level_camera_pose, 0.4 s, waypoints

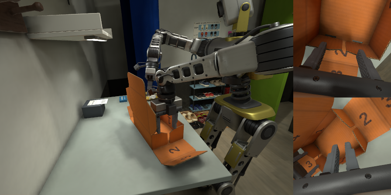R -5 253 702, -17 92 -35, 8 37 93, 13. L 57 328 493, -2 100 0, 92 2 39, 63. Base. Camera 412, -2 36 93, 100 7 0
R499563425483592465508537593013 L514582373498600500592502539063 B500500500

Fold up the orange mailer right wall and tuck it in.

R483565441468585459462528588009 L515586373500600500592500539064
